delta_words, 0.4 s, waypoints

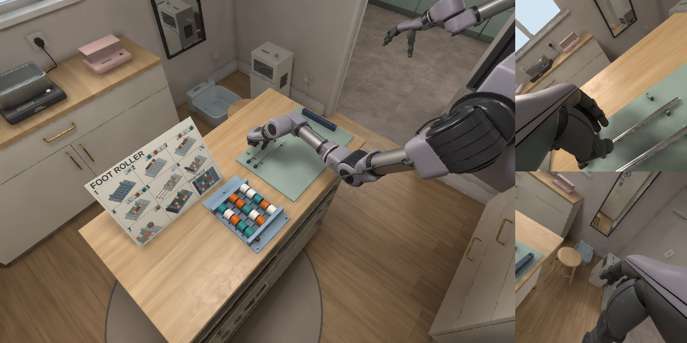R 581 637 1084, 0 100 0, -63 0 78, 96, tips 15 -12 123, 26 105 124, 5 106 125, -16 106 122, -40 102 103. L 9 921 802, 0 100 1, 75 1 -66, 19, tips 15 -30 125, 22 -64 125, 5 -64 125, -11 -40 66, -27 -37 59. Base. Camera 1837, 0 81 58, 100 0 0

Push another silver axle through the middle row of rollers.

Rt500500500 L left 1 down 40 near 1 tipnear 1 open 1t500501500i500500499m500499500r500500500l500500499 B500500500
